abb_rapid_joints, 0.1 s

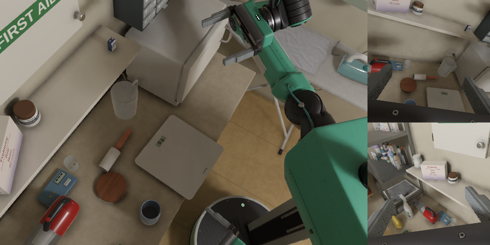R joints 51 83 23 136 90 -90 -140, 367 -388 794, 96 13 -26, 14 -99 2, 110. L joints 84 46 -69 130 66 -42 -136, 507 -4 584, 43 -83 -35, -84 -51 18, 110. Torso joints 920. Camera 672 87 1399, -24 -41 -88, -95 27 13
T_ROB_R: MoveAbsJ [51.3,82.6,23.2,135.7,90.3,-89.5,-140.2], vmax, fine, tool0;
T_ROB_R: g_MoveTo 110.0;
T_ROB_L: MoveAbsJ [84.1,45.6,-68.9,130.2,66.0,-42.4,-135.7], vmax, fine, tool0;
T_ROB_L: g_MoveTo 110.0;
Set_torso [920.1];

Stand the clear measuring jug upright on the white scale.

T_ROB_R: MoveAbsJ [50.6,80.9,23.9,136.2,89.3,-91.4,-140.1], vmax, fine, tool0;
T_ROB_L: MoveAbsJ [84.2,45.6,-68.9,130.1,66.1,-42.4,-135.9], vmax, fine, tool0;
